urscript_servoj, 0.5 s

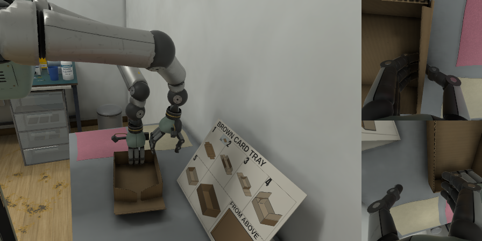R joints 84 -3 -121 59 -62 19 -13, 538 12 95, -15 3 -99, -97 19 15, 84, tips 0 -52 145, 23 50 147, 0 50 147, -23 50 147. L joints 75 17 -119 92 -56 -16 62, 432 75 17, 1 0 -100, 20 98 0, 3, tips 0 9 140, 23 -12 143, 0 -12 143, -23 -11 144. Torso joints 852. Base. Camera 202 -793 670, 39 80 -45, 91 -41 8
servoj([1.4665, -0.0605, -2.1194, 1.0231, -1.0804, 0.3274, -0.2219]) # right
rq_move(85) # right
set_thumb([0.000, -0.052, 0.145]) # right
set_index([0.023, 0.050, 0.147]) # right
set_middle([0.000, 0.050, 0.147]) # right
set_ring([-0.023, 0.050, 0.147]) # right
servoj([1.3043, 0.2912, -2.0796, 1.5994, -0.9837, -0.2810, 1.0894]) # left
rq_move(249) # left
set_thumb([0.000, 0.009, 0.140]) # left
set_index([0.023, -0.012, 0.143]) # left
set_middle([0.000, -0.012, 0.143]) # left
set_ring([-0.023, -0.011, 0.144]) # left
set_torso([0.852])
set_base([0.000, 0.000, 0.0000])

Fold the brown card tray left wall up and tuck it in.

servoj([1.4200, -0.2158, -2.1751, 0.7808, -1.0903, 0.4336, -0.2719]) # right
rq_move(84) # right
set_index([0.023, 0.051, 0.147]) # right
set_middle([0.000, 0.051, 0.147]) # right
set_ring([-0.023, 0.051, 0.147]) # right
servoj([1.2852, 0.2748, -2.0875, 1.5686, -0.9702, -0.2791, 1.0795]) # left
rq_move(255) # left
set_thumb([0.000, -0.010, 0.131]) # left
set_index([0.023, -0.005, 0.140]) # left
set_middle([0.000, -0.002, 0.140]) # left
set_ring([-0.023, -0.001, 0.140]) # left
set_torso([0.851])
